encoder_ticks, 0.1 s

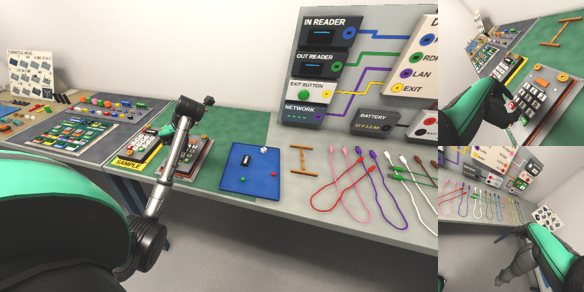R joints 118 106 -67 134 -89 103 -137, 289 -398 363, -1 1 -100, 94 -34 -1, 96, tips 15 -12 123, 21 106 124, 4 106 125, -13 107 122, -28 104 102. L joints 21 13 13 109 -28 -112 56, 436 448 87, 2 0 -100, -8 -100 0, 16, tips 15 -25 124, 15 -69 125, 7 -44 74, -10 -40 66, -21 -39 60. Torso joints 321. Base. Camera 96 47 505, 64 43 -64, 54 -84 -3
3390,3256,1285,3569,1037,3220,491,96,15,-12,123,21,106,124,4,106,125,-13,107,122,-28,104,102,2282,2197,2192,3285,1728,779,2690,16,15,-25,124,15,-69,125,7,-44,74,-10,-40,66,-21,-39,60,321,0,0,2048

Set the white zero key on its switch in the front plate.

3390,3256,1285,3570,1037,3220,491,96,15,-12,123,21,106,124,4,106,125,-13,107,122,-28,104,102,2271,2197,2153,3300,1814,861,2587,16,15,-25,124,15,-68,125,7,-44,74,-10,-40,65,-21,-39,59,321,0,0,2048
